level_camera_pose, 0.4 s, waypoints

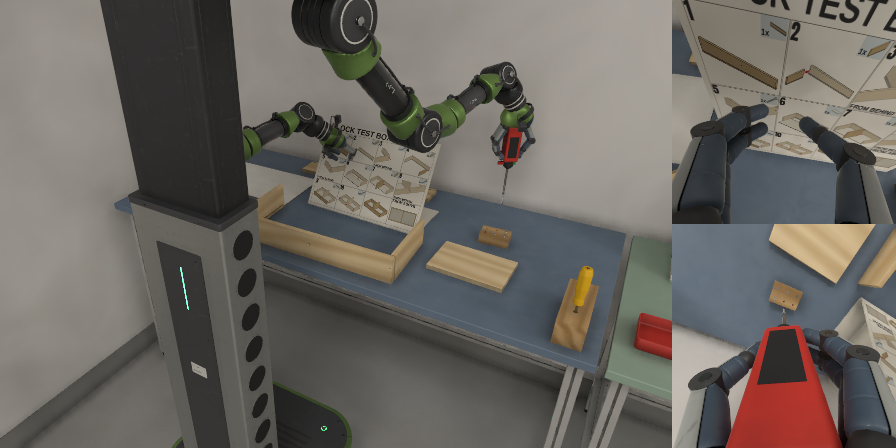R 503 612 1455, 0 100 5, -100 0 0, 35, tips 0 -26 144, 12 26 146, -12 26 146. L 20 708 1670, 31 76 58, 89 -2 -46, 33, tips 0 26 146, 12 -25 147, -12 -25 147. Base. Camera 905, 0 50 86, 100 1 0
R626653614500600505400500500035t500500500i500500500m500500500 L505677668531576558589498454033t500500500i500500500m500500500 B500500500

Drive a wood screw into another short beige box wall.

R625653614500600505400500500020t500539479i500466486m500466486 L505677668531576557589498454034t500500499 B494490500
